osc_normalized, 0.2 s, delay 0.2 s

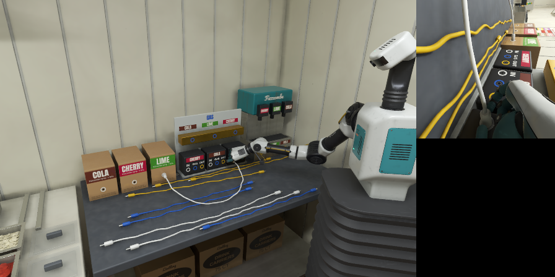R 572 -549 45, 49 -58 -65, 76 65 -1, 11, tips 19 28 106, 18 66 108, 7 44 65, -10 42 58, -22 41 53. Base. Camera 421 946 753, 18 -92 -35, -98 -20 0

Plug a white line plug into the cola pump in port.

[-0.033, 0.045, 0.115, 0.000, 0.000, 0.000, 0.75, 0.000, 0.000, 0.000, 0.000, 0.000, 0.000, 0.000, -0.002, 0.015, 0.000, 0.000, 0.000, 0.000, 0.000, 0.000, 0.000, 0.000, 0.000]
